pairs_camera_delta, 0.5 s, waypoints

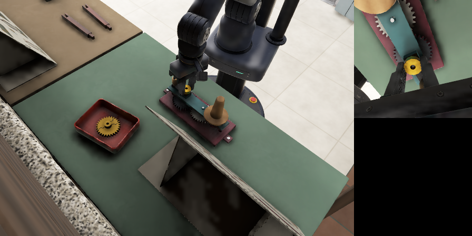R 30 -94 902, -6 58 81, -80 46 -39, 27. Base. Camera 761, 6 -58 -81

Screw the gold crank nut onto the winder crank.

position x=+0 y=+0 z=+0 rotation rx=-2.6 ry=+30.8 rz=+43.0 grip=-27 | base forward=+0 left=+0 turn_left=+0.0
